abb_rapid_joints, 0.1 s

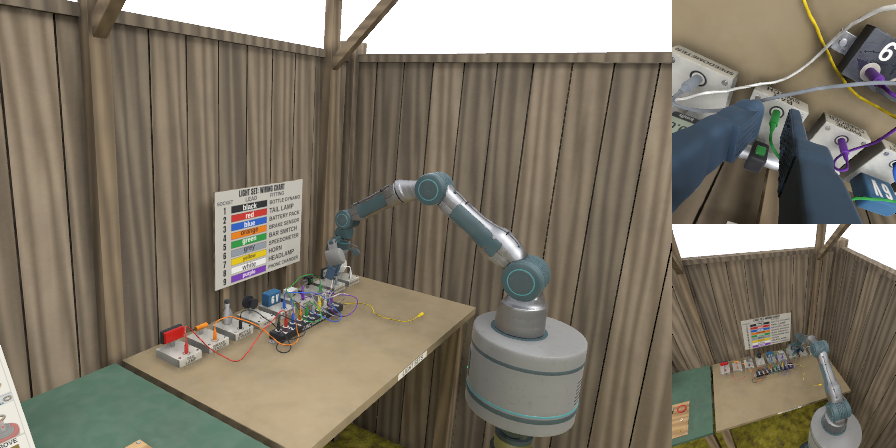R joints 5 49 73 3 43 -11, 766 -58 945, 26 1 -97, -7 100 -1, 20. Torso joints 188. Base. Camera -178 1619 1619, 47 -85 -23, -87 -49 5
MoveAbsJ [5.1,48.9,72.8,2.7,43.4,-11.0], vmax, fine, tool0;
g_MoveTo 19.9;
Set_torso [188.3];
Set_base [0.0,0.0,0.0];

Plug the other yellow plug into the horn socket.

MoveAbsJ [3.9,47.7,71.9,-3.6,51.3,-12.5], vmax, fine, tool0;
